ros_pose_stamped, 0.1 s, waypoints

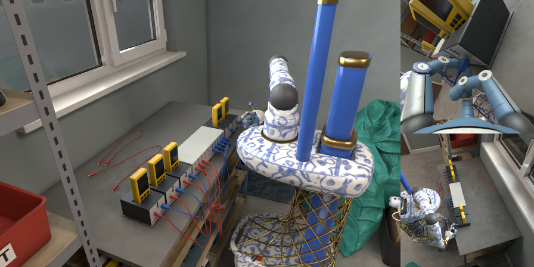R 328 -268 797, 62 76 -19, 2 -25 -97, 19, tips 0 -27 140, -18 -10 95, -3 2 144. Base. Camera -141 1097 1501, 42 -78 -47, -89 -46 -4
pose: {position: {x: 0.3277, y: -0.2682, z: 0.7968}, orientation: {x: -0.746, y: 0.194, z: -0.264, w: 0.580}}
gripper: {position: 0.0187}
thumb: {thumb_x: 0.0000, thumb_y: -0.0273, thumb_z: 0.1402}
index: {index_x: -0.0180, index_y: -0.0104, index_z: 0.0954}
middle: {middle_x: -0.0032, middle_y: 0.0024, middle_z: 0.1440}
base: {forward: 0.0000, left: 0.0000, turn_left: 0.000}

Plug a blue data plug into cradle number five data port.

pose: {position: {x: 0.3278, y: -0.2683, z: 0.7973}, orientation: {x: -0.749, y: 0.187, z: -0.264, w: 0.579}}
gripper: {position: 0.0169}
thumb: {thumb_x: 0.0000, thumb_y: -0.0274, thumb_z: 0.1407}
index: {index_x: -0.0182, index_y: -0.0104, index_z: 0.0957}
middle: {middle_x: -0.0003, middle_y: -0.0003, middle_z: 0.1415}
base: {forward: -0.0001, left: -0.0004, turn_left: 0.000}
